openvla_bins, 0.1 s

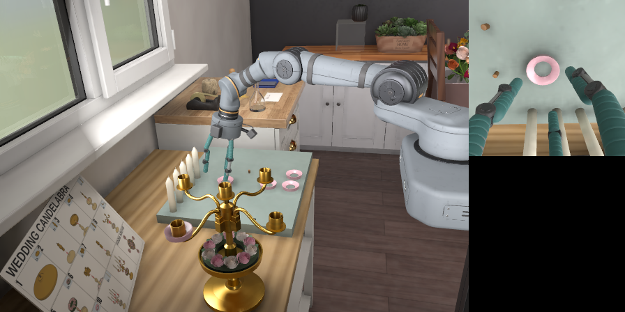R -51 50 1456, -15 90 42, 49 44 -76, 77. Camera 746, -7 -90 -43

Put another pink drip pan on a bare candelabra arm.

128 128 128 128 128 128 154
